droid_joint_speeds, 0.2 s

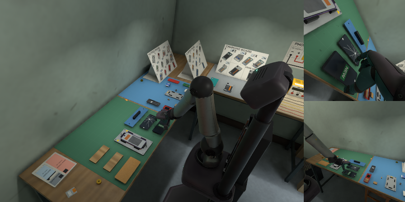R joints -8 20 -34 135 -24 -17 -1, 424 -171 54, 1 -38 -93, 100 -1 2, 56, tips 15 -2 124, 15 95 125, 6 43 74, -10 41 66, -22 39 59. Torso joints 610. Base. Camera 46 741 1012, 36 -70 -62, -87 -49 5

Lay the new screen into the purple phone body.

[0.04, 0.48, 0.03, -0.02, 0.16, -0.43, 0.01, 0.42, 0.000, 0.000, 0.000, 0.000, 0.000, 0.000, 0.000, 0.000, 0.000, 0.000, 0.000, 0.000, 0.000, 0.000, 0.000, 0.000, 0.000, 0.000, 0.00]
